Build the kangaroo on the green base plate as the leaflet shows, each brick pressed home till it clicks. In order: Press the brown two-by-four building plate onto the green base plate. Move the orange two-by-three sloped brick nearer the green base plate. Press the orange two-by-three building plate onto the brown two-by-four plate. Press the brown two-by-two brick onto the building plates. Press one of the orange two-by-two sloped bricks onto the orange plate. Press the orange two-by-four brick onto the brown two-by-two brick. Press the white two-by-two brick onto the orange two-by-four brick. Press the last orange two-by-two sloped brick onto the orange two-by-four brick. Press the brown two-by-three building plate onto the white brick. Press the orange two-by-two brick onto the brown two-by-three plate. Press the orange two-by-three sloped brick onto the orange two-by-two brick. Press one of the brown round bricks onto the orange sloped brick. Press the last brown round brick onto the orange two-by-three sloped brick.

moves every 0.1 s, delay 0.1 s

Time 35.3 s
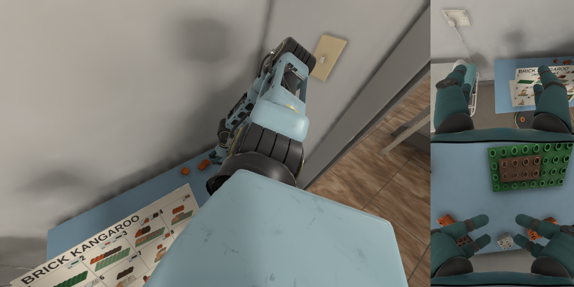C551 R519672363500600500404499474036t519474610i519526610m481526610r481474611e549548348 L395574212463558573589499546111t519566631i519434631m481434631r481566631e443608144 E433550

R547506536500541500500
R545506534500541500500
R539507530501538500500
R533507524501533500500
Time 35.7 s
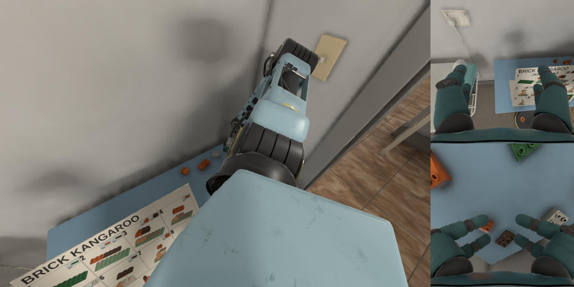C551 R535675376499600499403500523036t519474610i519526610m481526610r481474611e550551348 L394574212463558573589499546111t519566631i519434631m481434631r481566631e443608144 E433550

R523506516501525499500
R515505509500516499500
R507503504500509500500
hold
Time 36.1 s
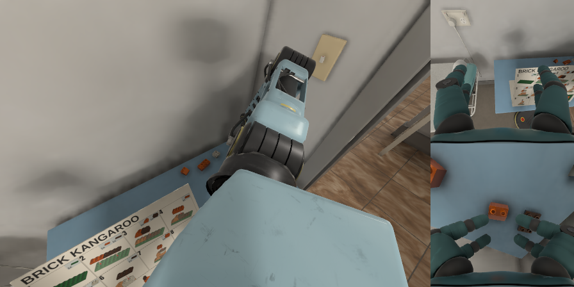C551 R542677382500600500413500550036t519474610i519526610m481526610r481474611e550554348 L394574212463558573589499546111t519566631i519434631m481434631r481566631e443608144 E433550

R501500500501501500500
hold
hold
hold
